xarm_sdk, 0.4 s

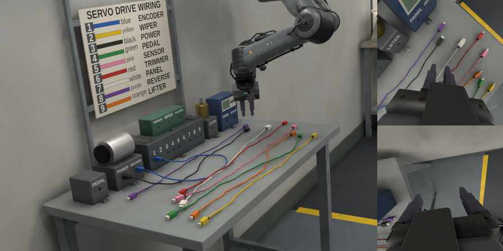R 221 -238 907, 9 -2 -100, -29 -96 -1, 94. L 145 181 929, 7 -41 -91, -98 -18 0, 22. Base. Camera -197 2014 1411, 29 -92 -27, -96 -27 -11
right.set_servo_cartesian([221.0, -238.2, 907.1, -179.5, -5.4, -17.2])
right.set_gripper_position(850)
left.set_servo_cartesian([145.4, 180.7, 929.3, 180.0, -24.8, -79.9])
left.set_gripper_position(196)
base.move(0.0, 0.0, 0.0)

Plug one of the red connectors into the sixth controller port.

right.set_servo_cartesian([221.2, -238.4, 907.2, -179.4, -5.4, -17.2])
left.set_servo_cartesian([89.3, 96.4, 924.4, 180.1, -24.7, -94.4])
